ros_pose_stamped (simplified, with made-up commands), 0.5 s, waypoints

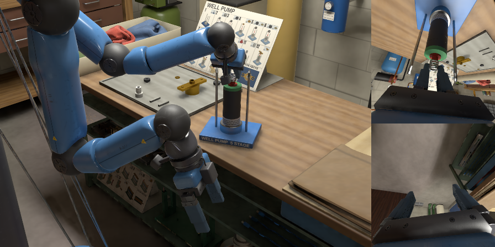R 293 -495 134, 24 -27 -93, 75 66 0, 94. L 636 -52 227, 49 45 -74, -68 74 0, 22. Base. Camera -106 -1170 794, 40 78 -49, 89 -46 -2
right_pose: {position: {x: 0.2932, y: -0.4950, z: 0.1336}, orientation: {x: 0.403, y: 0.896, z: -0.076, w: 0.169}}
right_gripper: {position: 0.0940}
left_pose: {position: {x: 0.6364, y: -0.0521, z: 0.2272}, orientation: {x: -0.338, y: 0.870, z: 0.130, w: 0.333}}
left_gripper: {position: 0.0222}
base: {forward: 0.0000, left: 0.0000, turn_left: 0.000}

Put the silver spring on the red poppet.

right_pose: {position: {x: 0.2931, y: -0.4950, z: 0.1336}, orientation: {x: 0.403, y: 0.896, z: -0.076, w: 0.169}}
left_pose: {position: {x: 0.6362, y: -0.0514, z: 0.2195}, orientation: {x: -0.338, y: 0.870, z: 0.130, w: 0.335}}
left_gripper: {position: 0.0372}
base: {forward: -0.0001, left: -0.0001, turn_left: 0.000}
